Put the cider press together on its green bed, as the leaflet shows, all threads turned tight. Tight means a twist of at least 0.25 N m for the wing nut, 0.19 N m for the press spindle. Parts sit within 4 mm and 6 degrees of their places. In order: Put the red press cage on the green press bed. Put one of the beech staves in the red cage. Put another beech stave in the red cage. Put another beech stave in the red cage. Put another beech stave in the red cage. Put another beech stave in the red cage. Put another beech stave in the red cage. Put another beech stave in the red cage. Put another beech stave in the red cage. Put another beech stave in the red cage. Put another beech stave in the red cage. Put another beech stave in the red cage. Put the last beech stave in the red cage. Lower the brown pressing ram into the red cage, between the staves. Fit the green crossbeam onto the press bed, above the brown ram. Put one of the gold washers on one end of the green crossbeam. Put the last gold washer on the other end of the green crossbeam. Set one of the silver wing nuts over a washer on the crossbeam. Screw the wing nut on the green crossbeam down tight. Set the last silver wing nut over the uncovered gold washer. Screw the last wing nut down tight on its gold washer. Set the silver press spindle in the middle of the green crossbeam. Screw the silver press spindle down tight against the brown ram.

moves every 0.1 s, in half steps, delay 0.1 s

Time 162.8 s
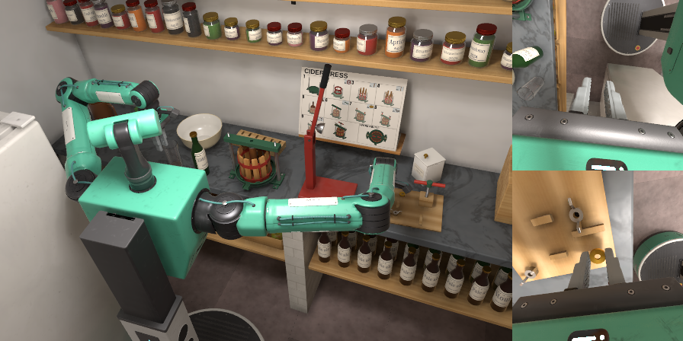C542 R585821542500600500462500407022e556735459 L393737554500600501454501411021e311700597

R401432517
R387442522502500501500
R379448526
R375452528
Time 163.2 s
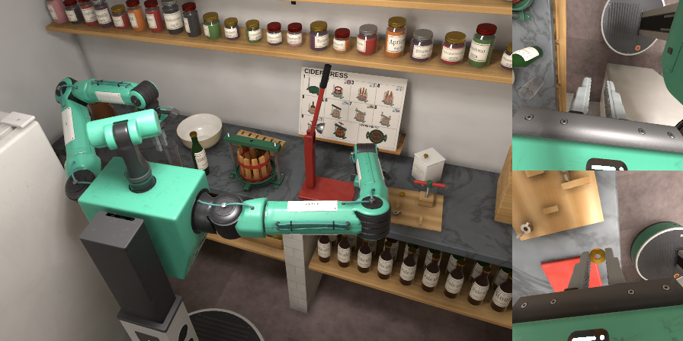C542 R566807546500600501462501407022e555733454 L393737554500600501454501411021e311700597

R372456528e502480537
R372460533e503474552
R373462534500498500500e502474560
R375464538e500472573
